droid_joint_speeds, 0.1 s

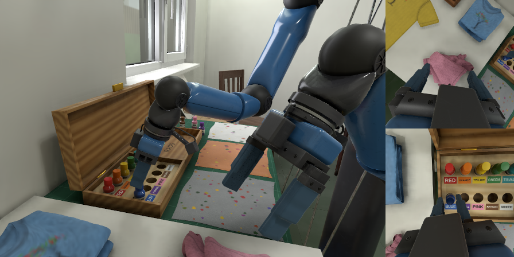R joints -24 27 79 -14 -91 43, 619 -32 79, 32 -12 -94, -35 -94 0, 31. L joints 9 4 132 5 -104 -7, 501 261 195, 52 0 -85, -1 -100 0, 94. Torso joints 640. Base. Camera 670 500 391, -30 -90 -33, -95 31 4

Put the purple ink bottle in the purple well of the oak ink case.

[0.13, -0.23, 0.68, 0.01, -0.42, -0.15, 0.67, -0.01, 0.00, 0.00, -0.01, 0.00, 0.00, 0.00, -0.001, 0.000, 0.000, 0.00]
